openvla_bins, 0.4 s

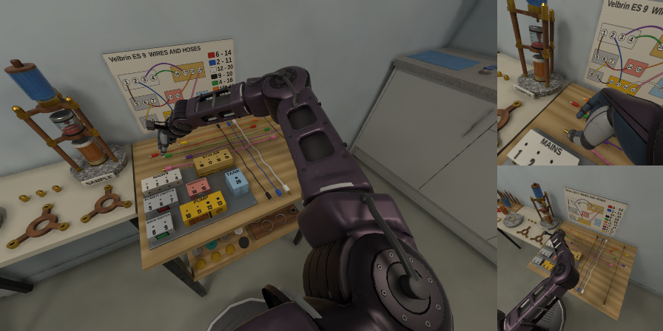R -289 -53 603, -41 78 48, -50 -63 60, 12, tips 13 22 104, 13 57 105, 5 36 62, -8 34 55, -18 33 50. Base. Head -39 47. Camera 531, 0 -68 -73

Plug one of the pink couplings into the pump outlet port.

122 152 172 117 120 148 55 128 128 128 128 128 128 128 128 128 128 128 128 128 128 128 128 128 128 128 128
